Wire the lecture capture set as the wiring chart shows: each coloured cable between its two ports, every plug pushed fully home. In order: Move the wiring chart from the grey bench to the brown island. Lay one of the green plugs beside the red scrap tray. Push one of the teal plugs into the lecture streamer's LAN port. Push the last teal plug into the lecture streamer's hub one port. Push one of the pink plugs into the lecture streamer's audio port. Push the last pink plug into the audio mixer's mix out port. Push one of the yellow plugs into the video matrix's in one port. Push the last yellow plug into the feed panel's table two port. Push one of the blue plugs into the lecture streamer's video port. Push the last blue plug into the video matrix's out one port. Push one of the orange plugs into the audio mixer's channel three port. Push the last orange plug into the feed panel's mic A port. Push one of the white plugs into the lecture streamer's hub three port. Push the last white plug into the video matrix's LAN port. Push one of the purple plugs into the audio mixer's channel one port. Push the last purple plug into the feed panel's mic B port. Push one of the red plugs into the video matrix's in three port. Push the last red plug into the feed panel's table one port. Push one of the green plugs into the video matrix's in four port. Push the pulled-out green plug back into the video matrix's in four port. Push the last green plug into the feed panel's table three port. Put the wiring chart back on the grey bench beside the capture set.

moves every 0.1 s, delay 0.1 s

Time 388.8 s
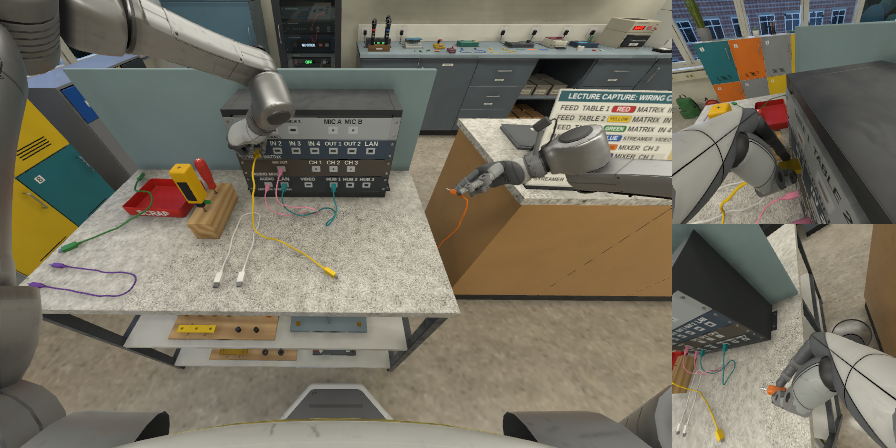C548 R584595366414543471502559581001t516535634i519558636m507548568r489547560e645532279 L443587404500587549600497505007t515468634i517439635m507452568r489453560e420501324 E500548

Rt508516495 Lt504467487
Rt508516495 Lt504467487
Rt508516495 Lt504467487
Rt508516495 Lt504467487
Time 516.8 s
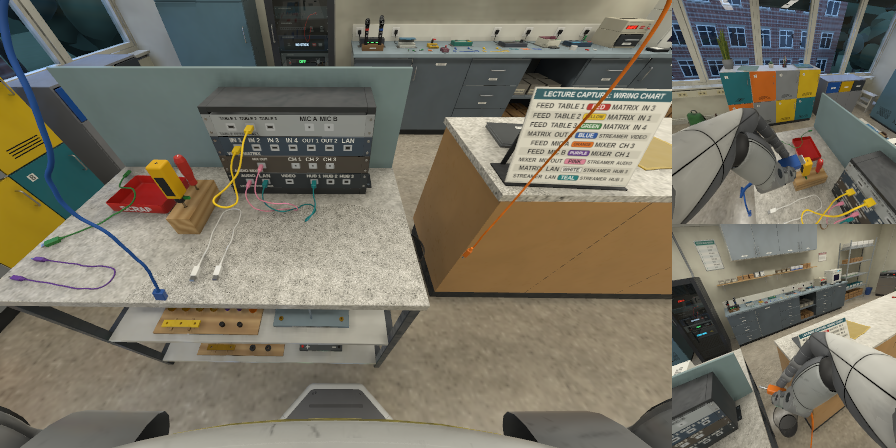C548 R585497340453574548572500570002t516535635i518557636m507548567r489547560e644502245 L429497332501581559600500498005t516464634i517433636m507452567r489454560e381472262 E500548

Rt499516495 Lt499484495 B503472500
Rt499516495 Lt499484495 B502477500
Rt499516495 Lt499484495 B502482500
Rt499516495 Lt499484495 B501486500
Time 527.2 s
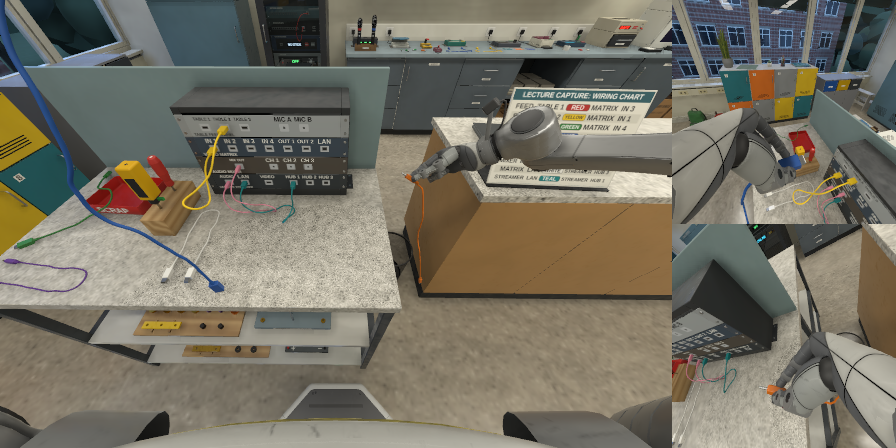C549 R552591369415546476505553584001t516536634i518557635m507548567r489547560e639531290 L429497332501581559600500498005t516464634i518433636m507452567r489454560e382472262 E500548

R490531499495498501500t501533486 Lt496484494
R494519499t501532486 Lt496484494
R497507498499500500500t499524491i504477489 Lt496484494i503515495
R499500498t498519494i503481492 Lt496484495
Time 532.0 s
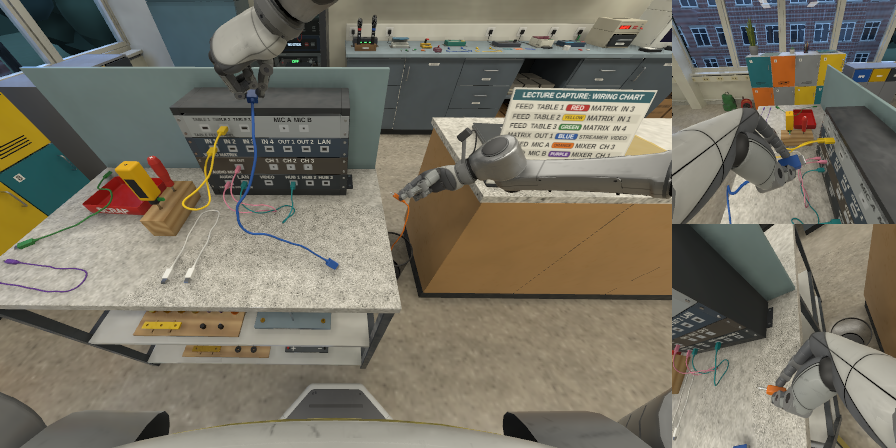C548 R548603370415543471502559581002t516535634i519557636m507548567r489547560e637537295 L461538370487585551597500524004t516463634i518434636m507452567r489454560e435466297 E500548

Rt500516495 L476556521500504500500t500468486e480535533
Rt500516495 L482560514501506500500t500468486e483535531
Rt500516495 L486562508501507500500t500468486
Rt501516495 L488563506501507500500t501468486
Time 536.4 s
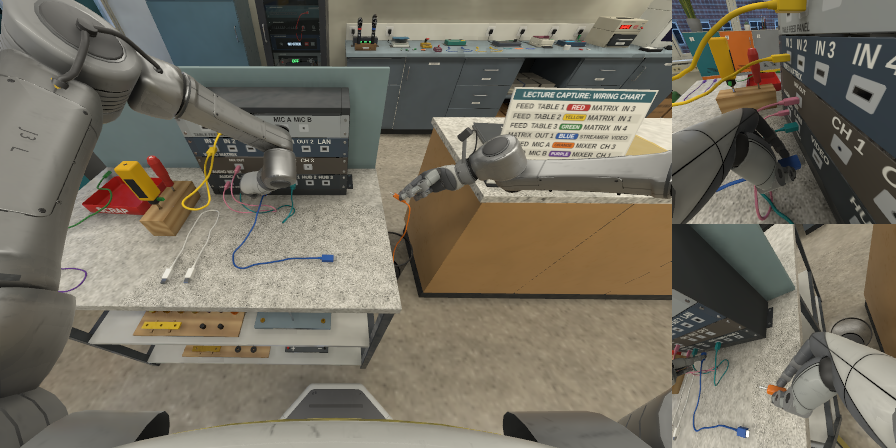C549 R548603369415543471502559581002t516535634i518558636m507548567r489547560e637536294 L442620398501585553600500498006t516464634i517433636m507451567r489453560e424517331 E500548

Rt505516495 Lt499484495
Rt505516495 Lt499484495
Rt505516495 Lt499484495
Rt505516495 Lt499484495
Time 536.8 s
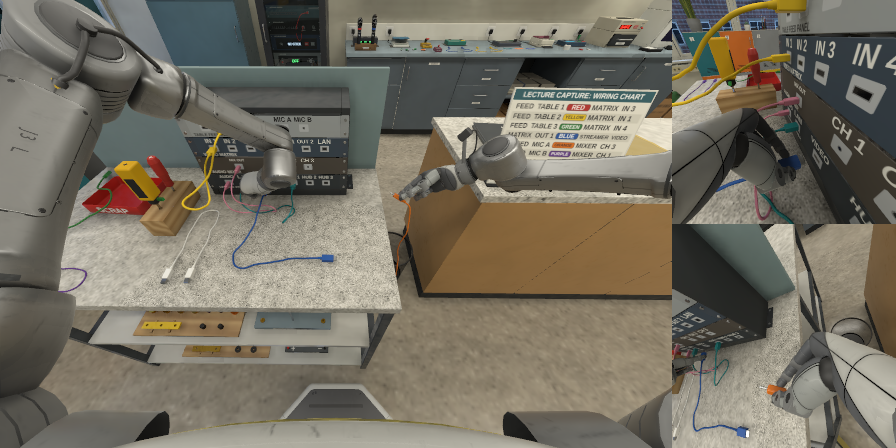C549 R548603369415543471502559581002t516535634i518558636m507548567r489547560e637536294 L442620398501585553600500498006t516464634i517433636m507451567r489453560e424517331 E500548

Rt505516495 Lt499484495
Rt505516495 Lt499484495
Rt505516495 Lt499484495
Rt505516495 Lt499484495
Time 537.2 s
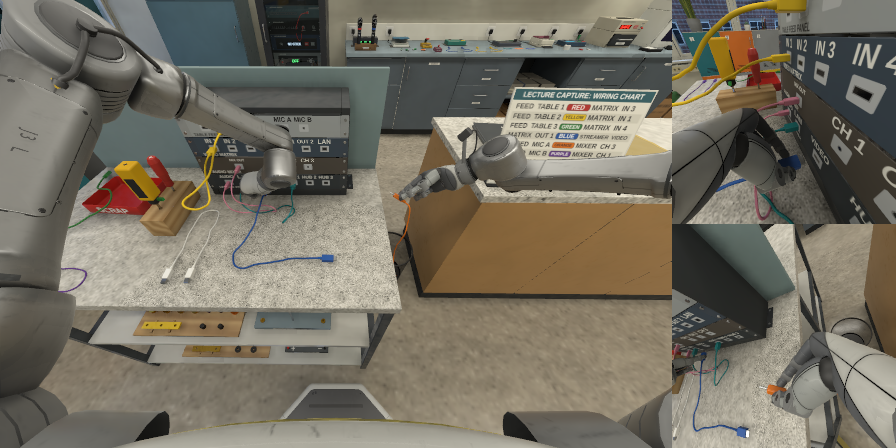C549 R548603369415543471502559581002t516535634i518558636m507548567r489547560e637536294 L442620398501585553600500498006t516464634i517433636m507451567r489453560e424517331 E500548

Rt505516495 Lt499484495
Rt505516495 Lt499484495
Rt505516495 Lt499484495
Rt505516495 Lt499484495
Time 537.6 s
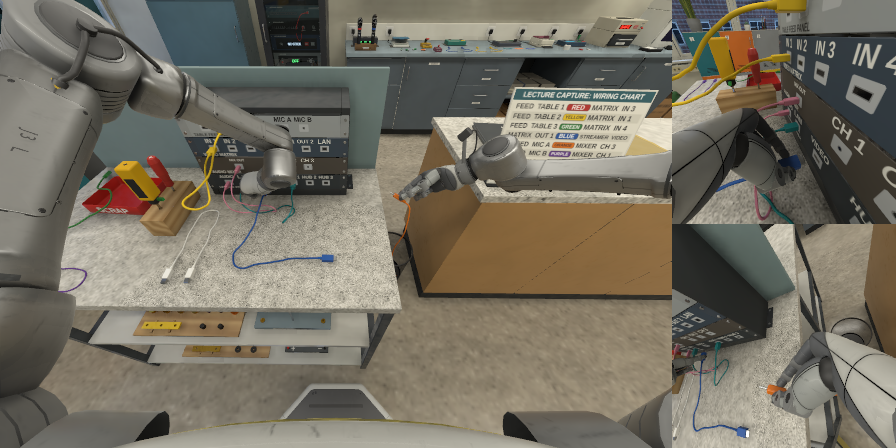C549 R548603369415543471502559581002t516535634i518558636m507548567r489547560e637536294 L442620398501585553600500498006t516464634i517433636m507451567r489453560e424517331 E500548

Rt505516496 Lt499484495
Rt504516496 Lt499484495
Rt504516496 Lt499484495
Rt504516495 Lt499484495
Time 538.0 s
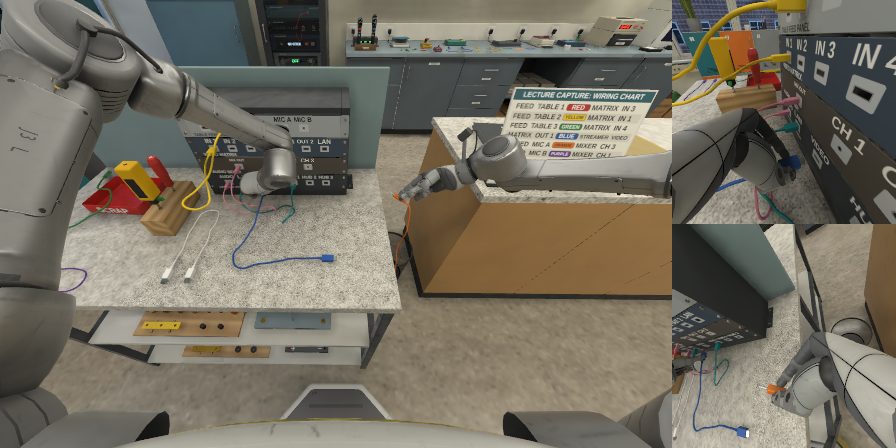C549 R548603370415543471502559581001t516535635i518558636m507548567r489547560e637536294 L442620398501585553600500498006t516464634i517433636m507451567r489453560e424517331 E500548

Lt499484495
Lt499484495
Lt499484495
Lt499484495
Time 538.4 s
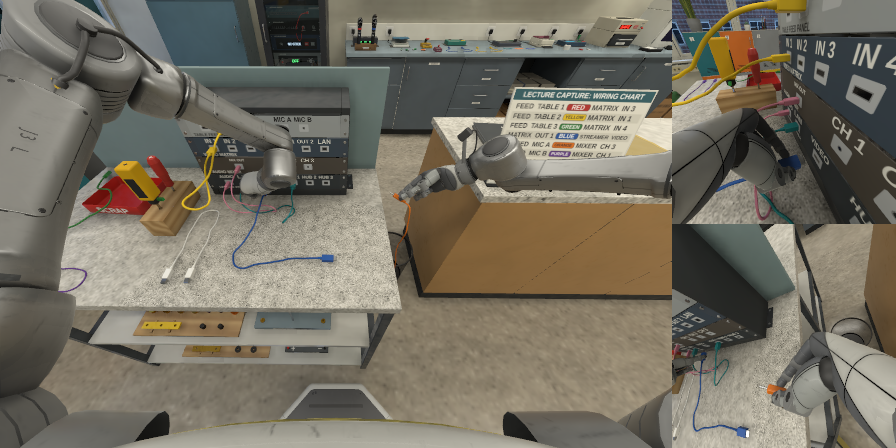C549 R548603369415543471502559581001t516536635i518558636m507548567r489547560e637536294 L442620398501585553600500498006t516464634i517433636m507451567r489453560e424517331 E500548

L500499501t499484495
L501498503500500499500t499484494
L502498504500499498500t499484494
L501497504t499484495
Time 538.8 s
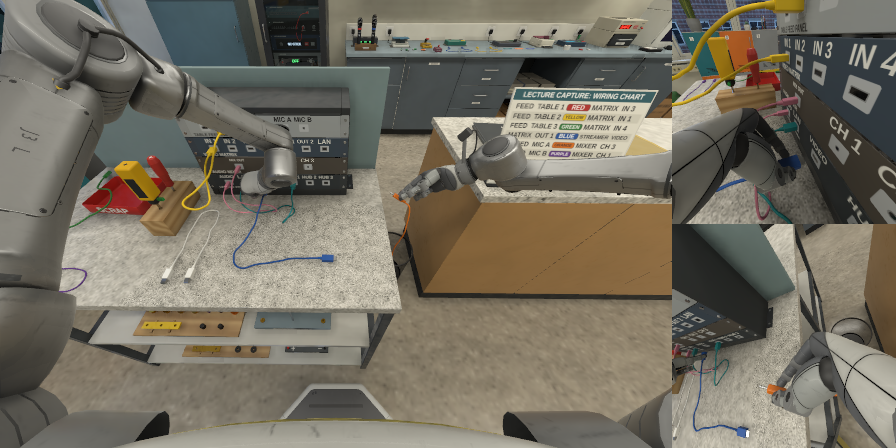C549 R548603370415543471502559581001t516536635i518558636m507548567r489547560e637536294 L443620399502585553600500498006t516464634i517433636m507451567r489453560e424518331 E500548

R499499499 L501498504499499498500t499484495
L501498504t499484495
L500499504500500498500t499484495i502514496
L500499505500500498500t499484495
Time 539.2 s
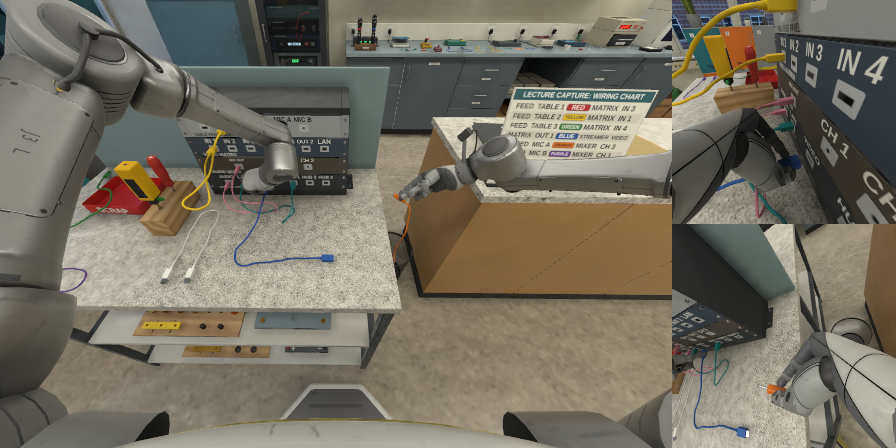C549 R548603370415543471502559581001t516536635i518558636m507548567r489547560e637537294 L444619401503586552600497499006t516464634i517433636m507451567r489453560e424518331 E500548

L499499505t499484495
L499499505t499484494i502515495
Lt499484495
L499500501t499483494i502517494
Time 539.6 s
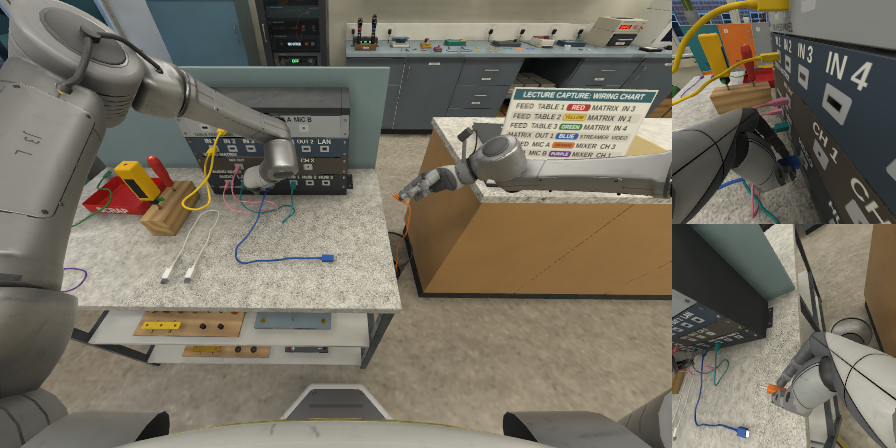C549 R548603370415543471502559581001t516536635i518558636m507548567r489547560e637537294 L444619403504586551600496499005t516463634i517432636m507451567r489453560e423519332 E500548

Lt499480492i502520493
Lt500476491i503523492
Lt501473489i505526490
Lt501471487i506529488
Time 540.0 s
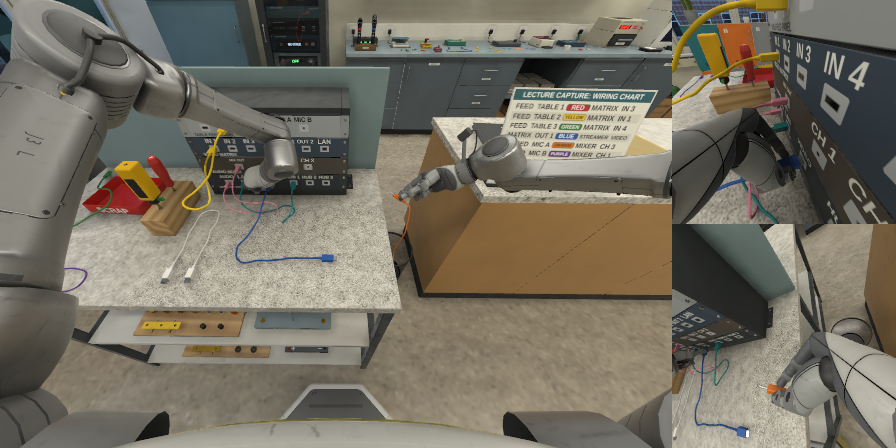C549 R548603370415543471502559581001t516536635i518558636m507548567r489547560e637537295 L444620404504586551600496499005t516463634i516433636m507451567r489453560e423519332 E500548

Lt501468486i504532486
L500499501t501469486
Lt501468486
Lt502468485
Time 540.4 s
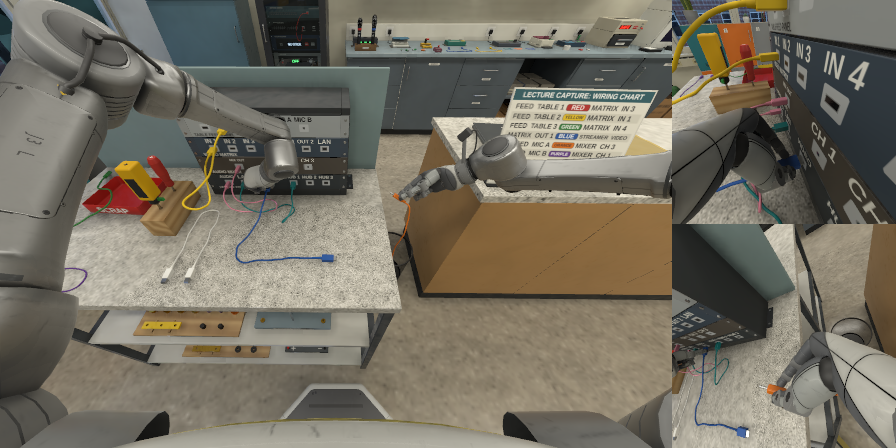C549 R548603370415543471502559581001t516536635i518558636m507548567r489547560e637537295 L444620404504586551600496499004t516463634i517433636m507451567r489453560e423520332 E500548

Lt501468486
Lt501468486
Lt501469486
Lt501468486
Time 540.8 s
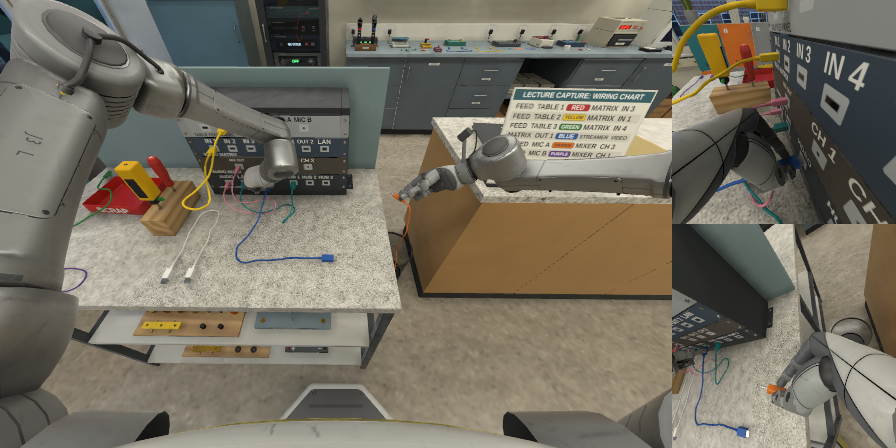C549 R548603370415543471502559581001t516536635i518558636m507548567r489547560e637537295 L444619404504586551600496499004t516462634i517433636m507451567r489453560e423519332 E500548

Lt501468486
Lt501468486
Lt501468486
Lt501469486
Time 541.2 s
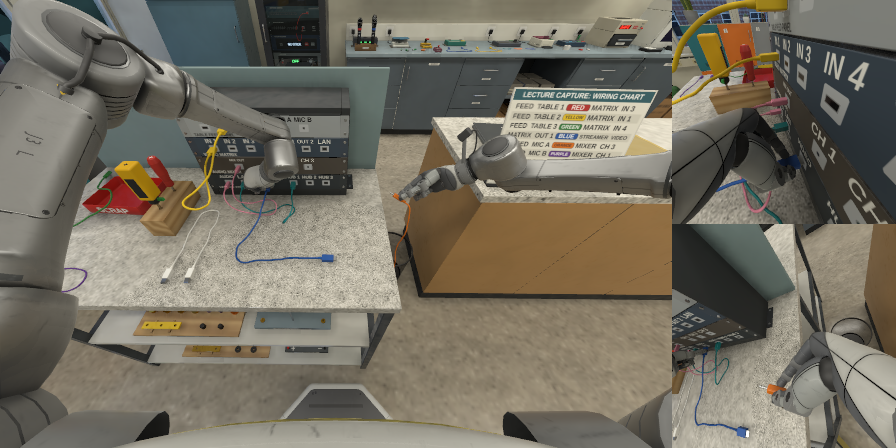C549 R548603370415543471502559581001t516536635i518558636m507548567r489547560e637537295 L444619404504586551600496499004t516462634i517433636m507451567r489453560e423519332 E500548

Lt501469486
Lt501469486
Lt501469486
Lt501469486
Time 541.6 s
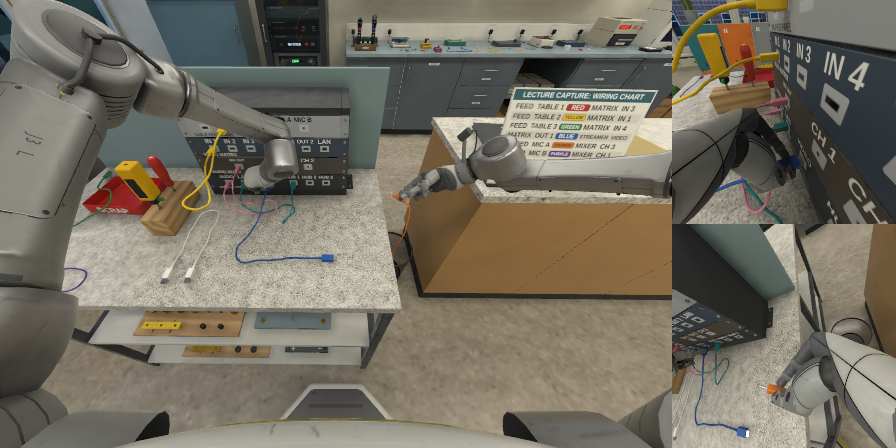C549 R548603370415543471502559581001t516536635i518558636m507548567r489547560e637537295 L444619404504586551600496499004t516462634i517433636m507451567r489453560e423519332 E500548

Lt501469486
Lt501469486
Lt501469486
Lt501469486
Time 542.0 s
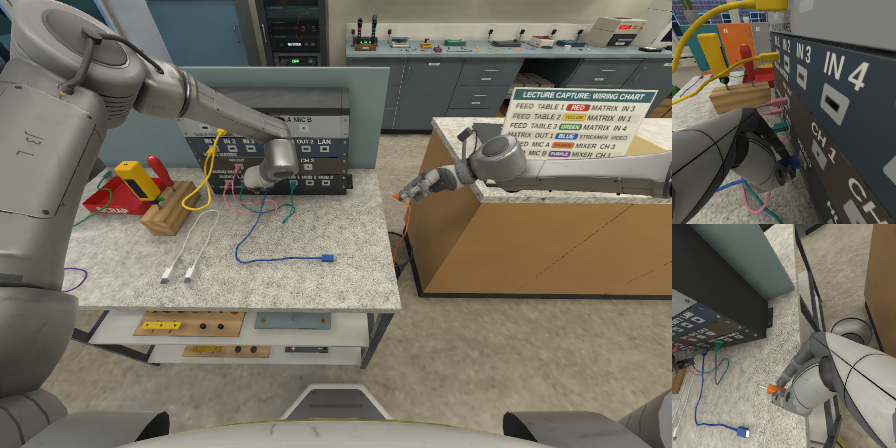C549 R548603370415543471502559581001t516536635i518558636m507548567r489547560e637537295 L444619404504586551600496499004t516462634i517433636m507451567r489453560e423519332 E500548

Lt501469486
Lt501469486
Lt501469486
Lt501469486
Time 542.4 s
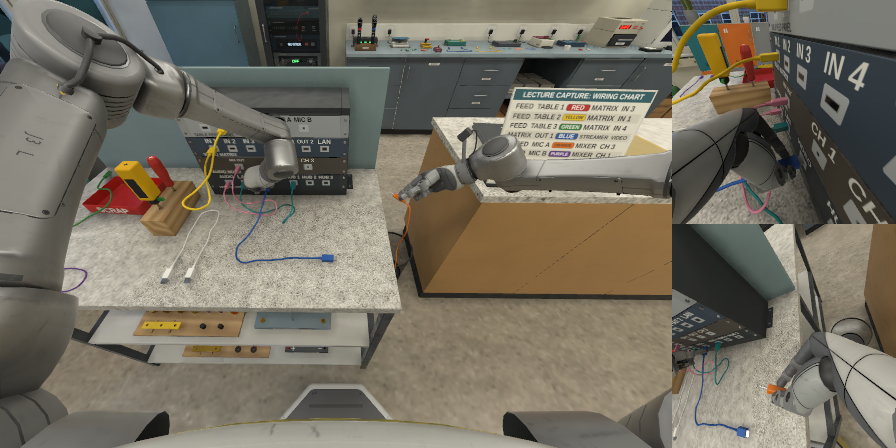C549 R548603370415543471502559581001t516536635i518558636m507548567r489547560e637537295 L444619404504586551600496499004t516462634i517433636m507451567r489453560e423519332 E500548

Lt500469486i506532486
Lt500469486
Lt500469486
Rt503515495i503483493 Lt500469486
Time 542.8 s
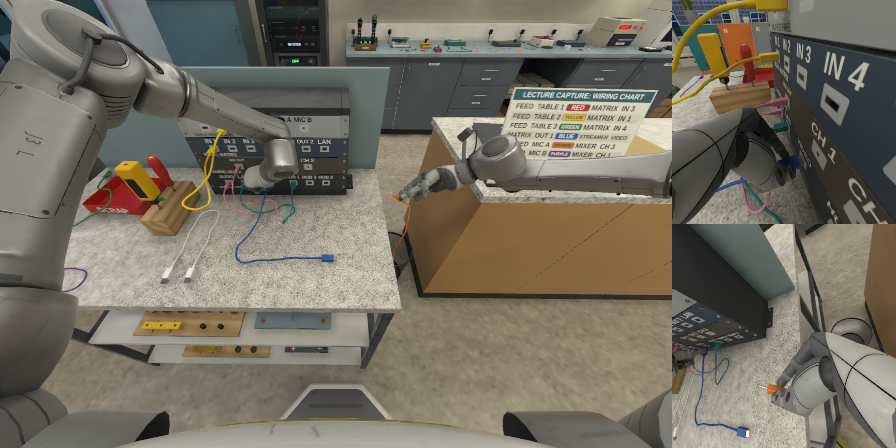C549 R548603370415543471502559581001t516536635i518558636m507548567r489547560e637537295 L444619404504586551600496499004t516462634i517434636m507451567r489453560e423519332 E500548

Lt500469486
Lt500469485
Lt500469485
Lt500469486
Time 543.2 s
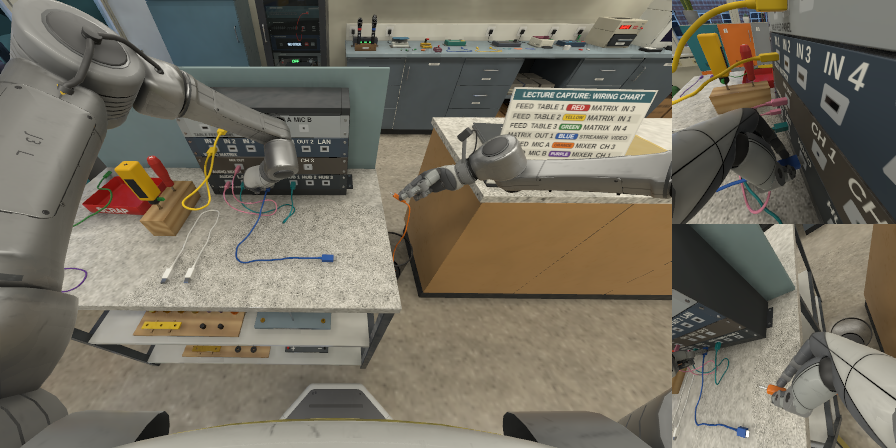C549 R548603370415543471502559581001t516535634i518558636m507548567r489547560e637537295 L444619404504586551600496499004t516462634i517433636m507451567r489453560e423519332 E500548

Lt499472488i504524489
L499499501t500470486i504521490
L499499503t500468485i504521490
L499499505t500469485
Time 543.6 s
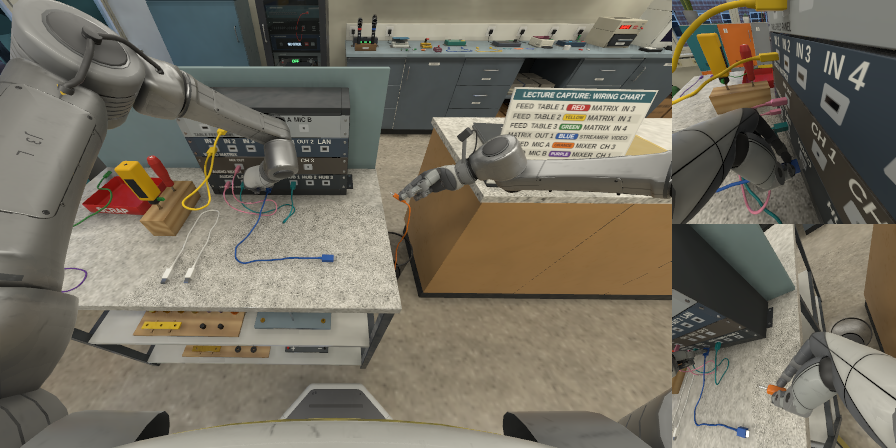C549 R548603370415543471502559581002t516535634i518558636m507548567r489547560e637537295 L444620404504586551600496499000t517460633i519441634m507451567r489453560e423520332 E500548

L498500506t500470486
L498500507t500469485
L499499508t500469485
L499500508t503471487i505525487
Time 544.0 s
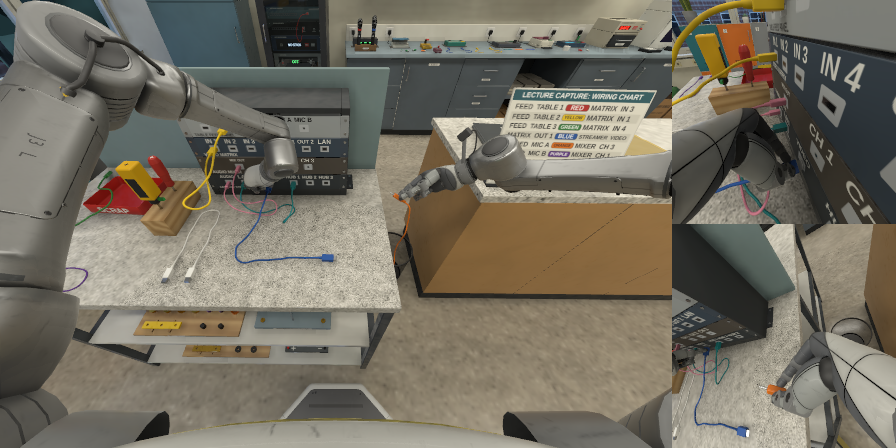C548 R548603370415543471502559581002t516535634i518558636m507548567r489547560e637537295 L444620405504586551600496499000t517461633i518441634m507451567r489453560e423520333 E500548

L498502508t503471487
L498502506t503470487
L499499506t504470487i505524488
Lt504470487
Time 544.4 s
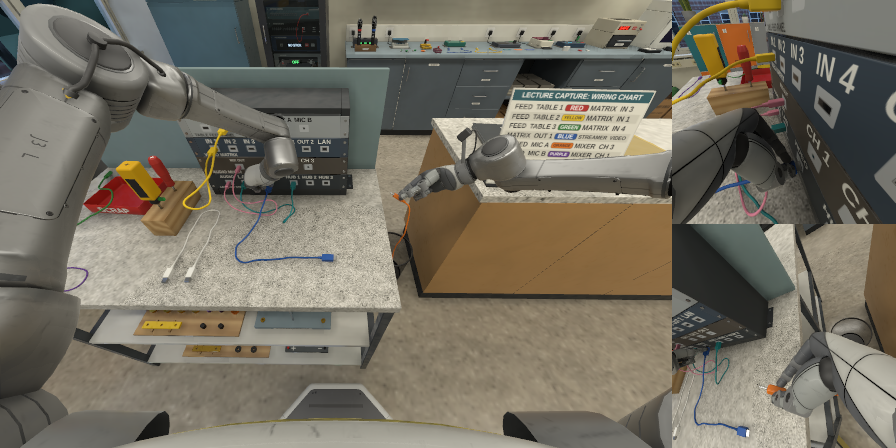C548 R548603370415543471502559581002t516535634i518558636m507548567r489547560e637537296 L444620406504586551600496499000t517461634i518442633m507451567r489453560e424521333 E500548

L498501505t504470486
L498502505t504470486
Lt504470486
L499500505t504470486
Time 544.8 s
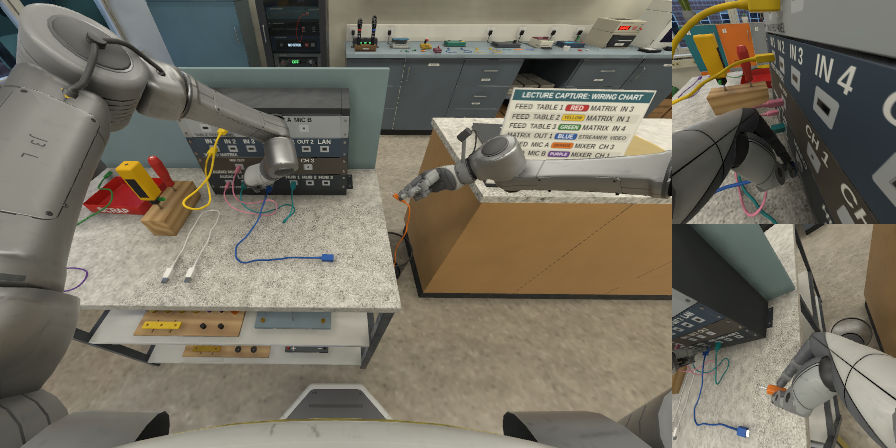C548 R548603370415543471502559581002t516535634i518558636m507548567r489547560e637537296 L444619406504586551600496499000t517461634i518442633m507451567r489453560e424521333 E500548

Lt504470486
Lt504470486
Lt504470486
Lt504470486
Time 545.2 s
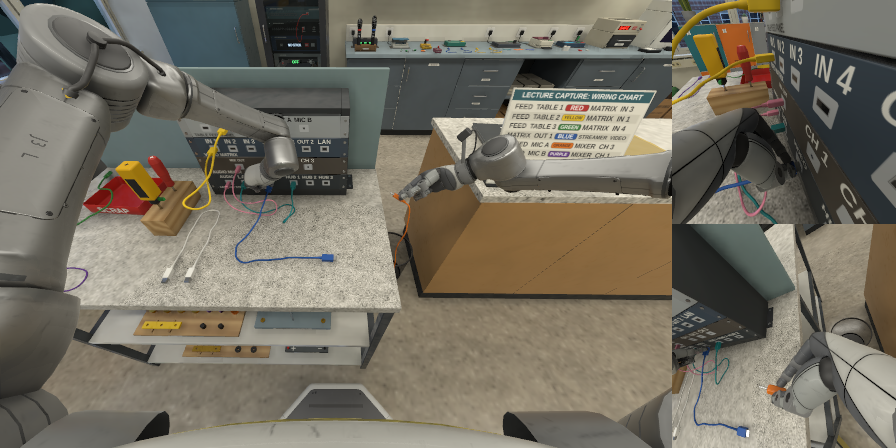C548 R548603370415543471502559581002t516535634i518558636m507548567r489547560e637537296 L444619406504586551600496499000t517461634i518442633m507451567r489453560e424521333 E500548

Lt504470486
Lt504470486
Lt504470486
Lt504470486
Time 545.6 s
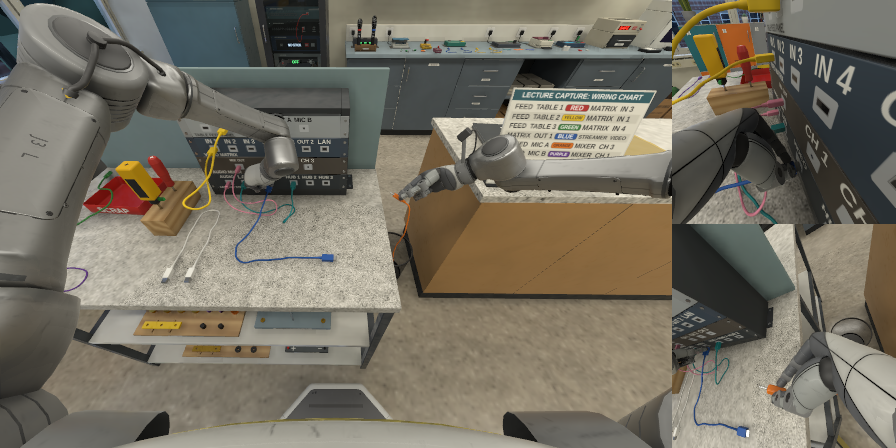C548 R548603370415543471502559581002t516535634i518558636m507548567r489547560e637537296 L444619406504586551600496499000t517461634i518442633m507451567r489453560e424521333 E500548

Lt504470486
Lt504470486
Lt504470486
Lt504469486
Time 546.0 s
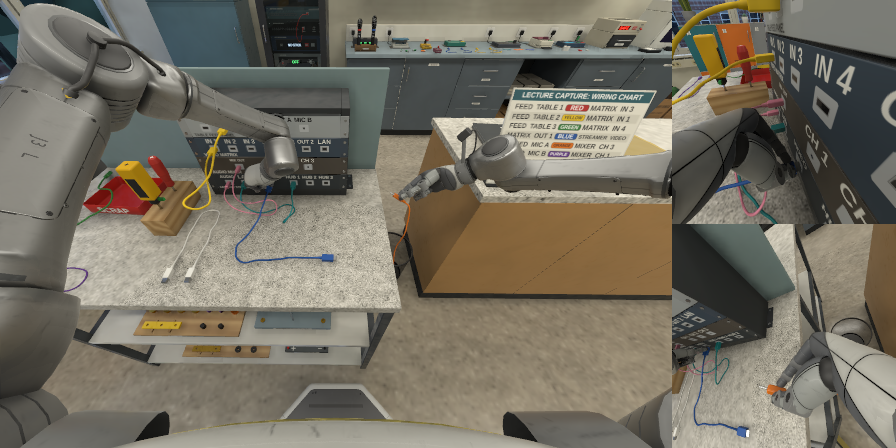C548 R548603370415543471502559581002t516535634i518558636m507548567r489547560e637537296 L444619406504586551600496499000t517462634i518442633m507451567r489453560e424521333 E500548

Lt504469486
Lt504469486
Lt504469486
Lt504469486
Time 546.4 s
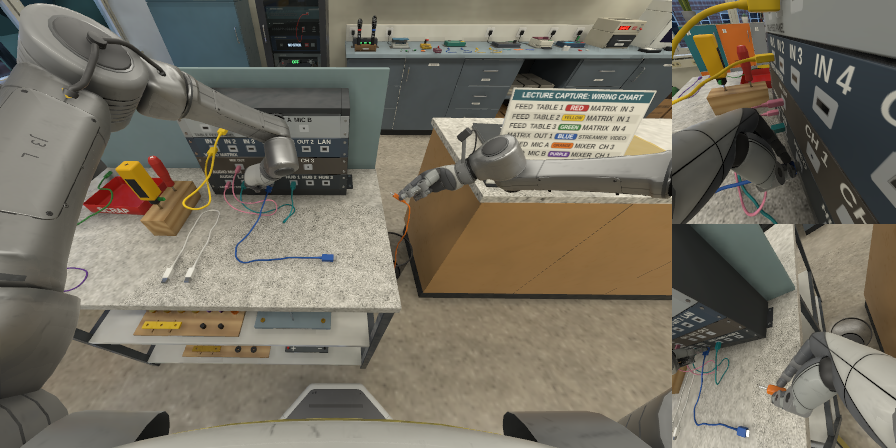C548 R548603370415543471502559581002t516535634i518558636m507548567r489547560e637537296 L444619406504586551600496499000t517462634i518442633m507451567r489453560e424521333 E500548

Lt504469486
Lt504469486
Rt502515495 Lt504469486
Rt502515495 Lt504469486
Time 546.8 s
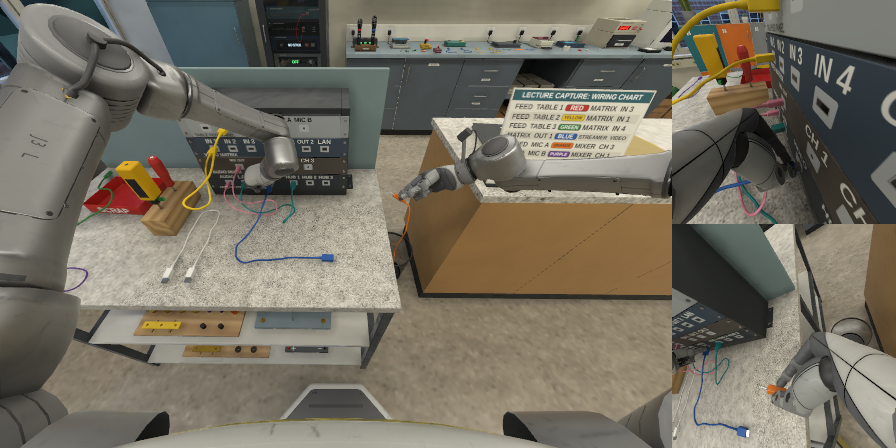C548 R548603370415543471502559581002t516535634i518558636m507548567r489547560e637537296 L444619406504586551600496499000t517462634i518442633m507451567r489453560e424521333 E500548

Rt502515496 Lt504469486
Rt502516496 Lt504469486
Rt502516496 Lt504469486
Rt502516495 Lt504469486
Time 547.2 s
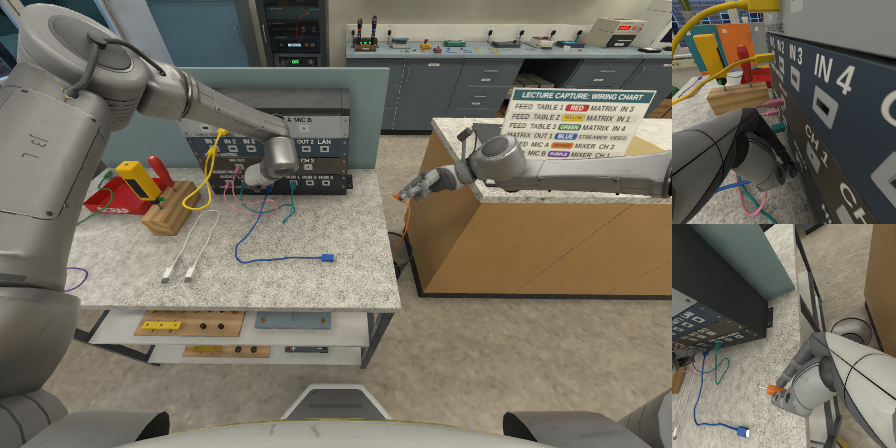C548 R548603370415543471502559581002t516535635i518557635m507548567r489547560e637537296 L444619406504586551600496499000t517462634i518442633m507451567r489453560e424521333 E500548

Lt504469486
Rt502516495 Lt504469486
Rt502516495 Lt504469486
Rt502516495 Lt504469486
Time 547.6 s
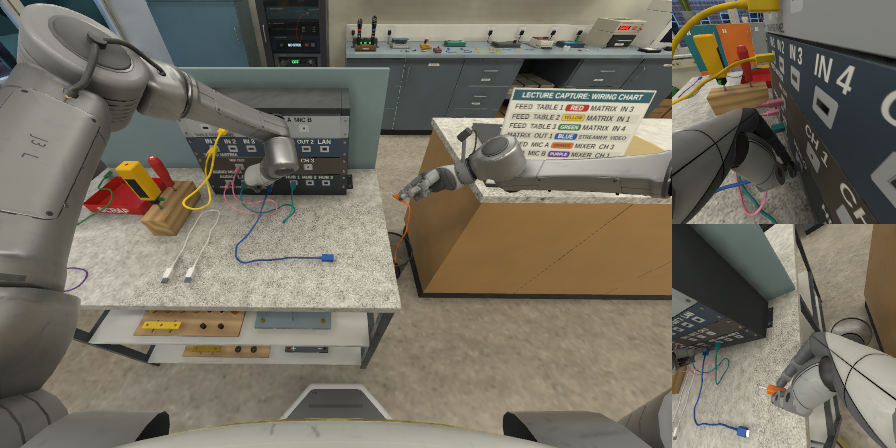C548 R548603370415543471502559581002t516535635i518558635m507548567r489547560e637537296 L444619406504586551600496499000t517462634i518442633m507451567r489453560e424521333 E500548

Rt502516495 Lt504469486
Rt502516495 Lt504469486
Rt502516495 Lt504469486
Rt502516495 Lt504469486
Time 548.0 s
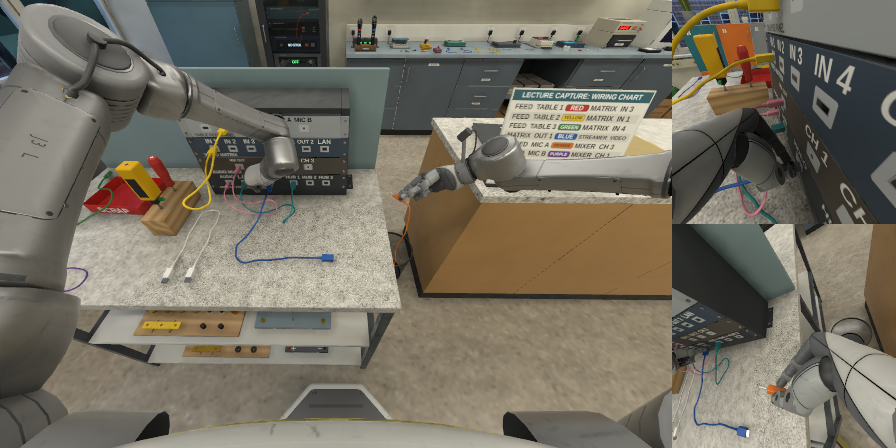C548 R548603370415543471502559581002t516535635i518558635m507548567r489547560e637537296 L444619406504586551600496499000t517462634i518442633m507451567r489453560e424521333 E500548

Rt502516495 Lt504469486
Rt502516495 Lt504469486
Rt502516495 Lt504469486
Rt502516495 Lt504469486
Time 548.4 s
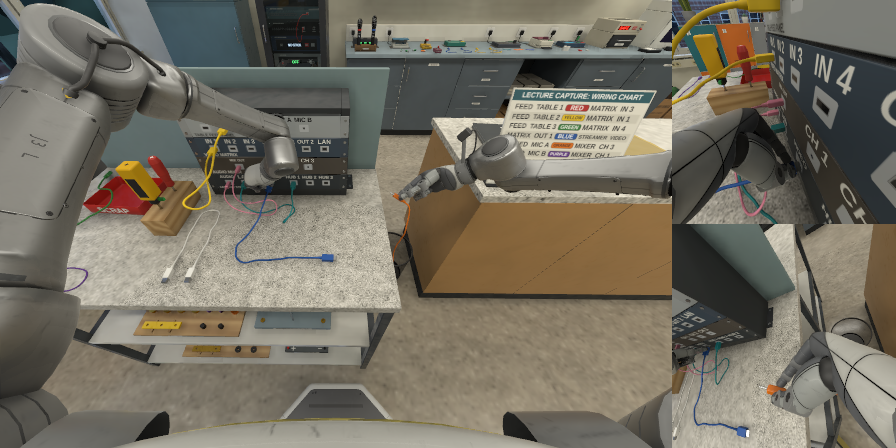C548 R548603370415543471502559581002t516535635i518558635m507548567r489547560e637537296 L444619406504586551600496499000t517462634i518442633m507451567r489453560e424521333 E500548

Rt502516495 Lt504469486
Rt502516495 Lt504469486
Rt502516495 Lt504469486
Rt502516495 Lt504469486
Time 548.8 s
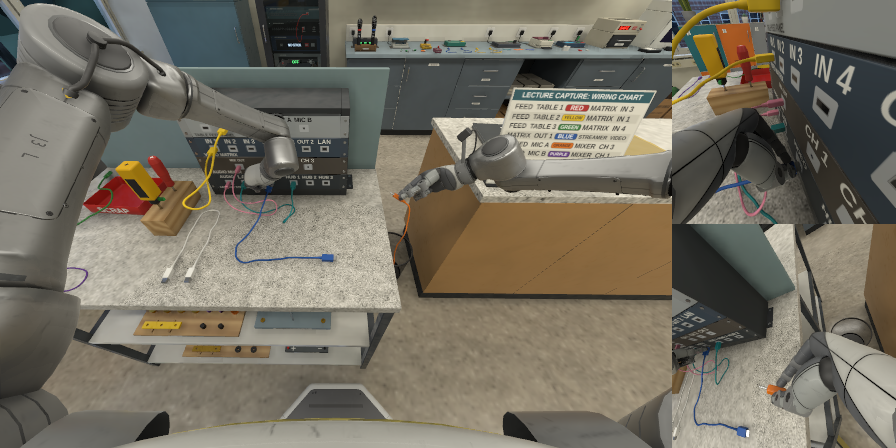C548 R548603370415543471502559581002t516535635i518558635m507548567r489547560e637537296 L444619406504586551600496499000t517462634i518442633m507451567r489453560e424521333 E500548

Rt502516495 Lt504469486
Rt502516495 Lt504469486
Rt502516495 Lt504469486
Rt502516495 Lt504469486
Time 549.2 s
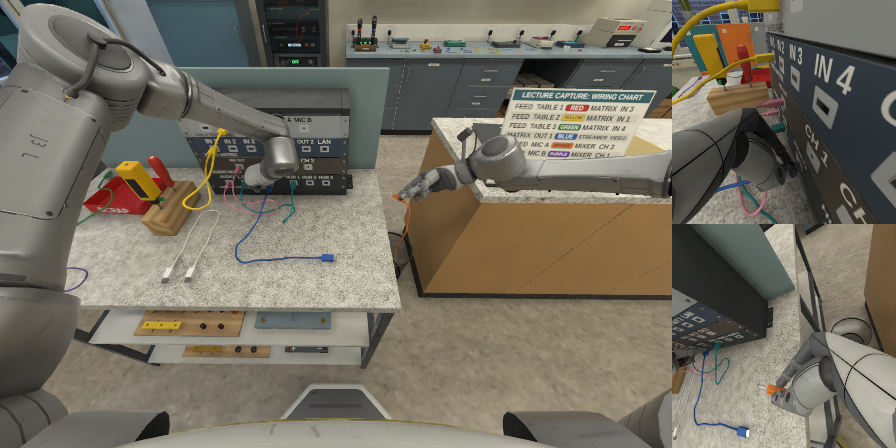C548 R548603370415543471502559581002t516535635i518558635m507548567r489547560e637537296 L444619406504586551600496499000t517462634i518442633m507451567r489453560e424521333 E500548

Rt501516495 Lt504469486
Rt501516495 Lt504469486
Rt501516495 Lt504469486
Rt501516495 Lt504469486
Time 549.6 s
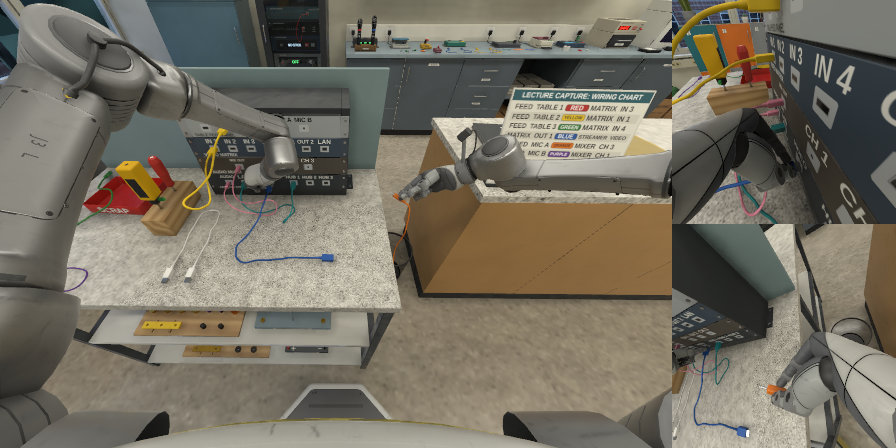C548 R548603370415543471502559581002t516535635i518558635m507548567r489547560e637537296 L444619406504586551600496499000t517462634i518442633m507451567r489453560e424521333 E500548

Rt501516495 Lt504469486
Rt501516495 Lt504469486
Rt501516495 Lt504469486
Rt501516495 Lt504469486
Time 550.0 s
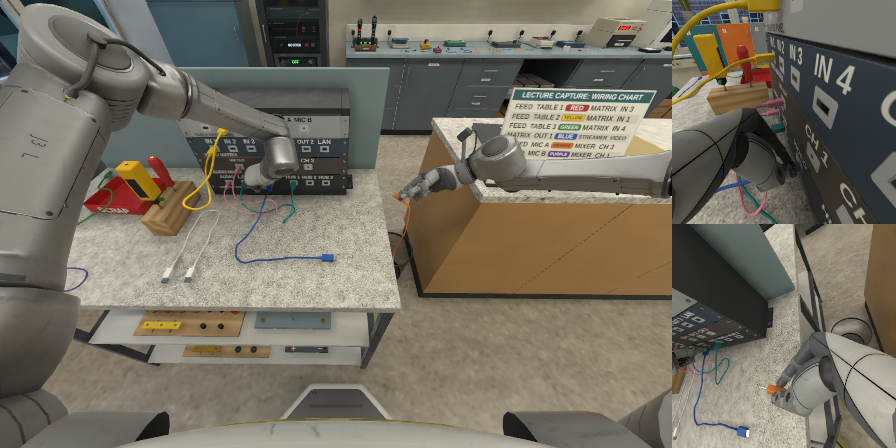C548 R548603370415543471502559581002t516535635i518558635m507548567r489547560e637537296 L444619406504586551600496499000t517462634i518442633m507451567r489453560e424521333 E500548

Rt501516495 Lt504469486
Rt501516495 Lt504469486
Rt501516495i503484494 Lt504469486
Rt501516495 Lt504469486
